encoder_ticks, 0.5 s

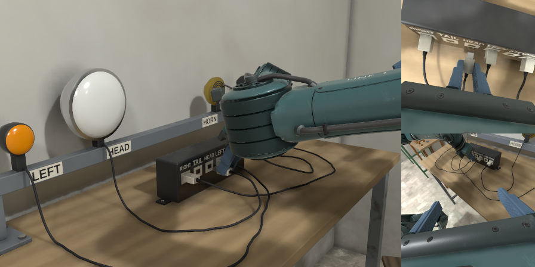R joints -24 49 60 140 -66 82 -25, 299 -287 244, 53 69 -50, 80 -60 2, 110. L joints 76 16 -84 84 -130 80 69, 579 26 58, 48 0 -88, 0 -100 0, 19. Torso joints 387. Camera 85 744 361, 60 -76 -26, -79 -61 -1
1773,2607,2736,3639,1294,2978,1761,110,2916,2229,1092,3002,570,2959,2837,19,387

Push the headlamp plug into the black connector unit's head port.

1773,2607,2736,3639,1294,2978,1761,110,2920,2224,1092,2988,567,2958,2834,0,387
